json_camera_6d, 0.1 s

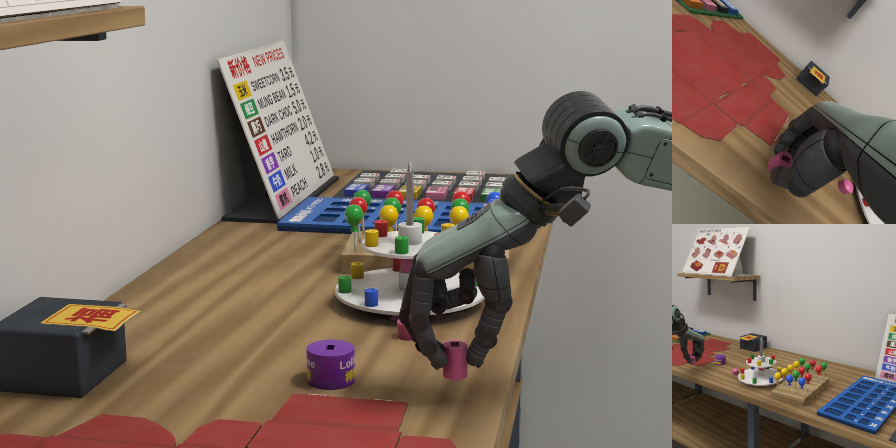R 129 133 1183, 1 97 24, -99 -3 16, 18, tips 20 39 148, 31 75 149, 8 76 149, -14 49 70. Base. Camera 1324, -2 -97 -24
{"arm": {"position": [0.129, 0.133, 1.183], "rotation": [-0.161, 0.238, -0.958, -0.987, -0.026, 0.159], "gripper": 0.018, "thumb": [0.020, 0.039, 0.148], "index": [0.031, 0.075, 0.149], "middle": [0.008, 0.076, 0.149], "ring": [-0.014, 0.049, 0.070]}, "base": [0.000, 0.000, 0.000]}

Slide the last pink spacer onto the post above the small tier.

{"arm": {"position": [0.129, 0.128, 1.182], "rotation": [-0.161, 0.239, -0.958, -0.987, -0.024, 0.159], "gripper": 0.003, "thumb": [0.021, 0.050, 0.145], "index": [0.030, 0.069, 0.148], "middle": [0.008, 0.070, 0.146], "ring": [-0.014, 0.050, 0.068]}, "base": [0.000, 0.000, 0.000]}
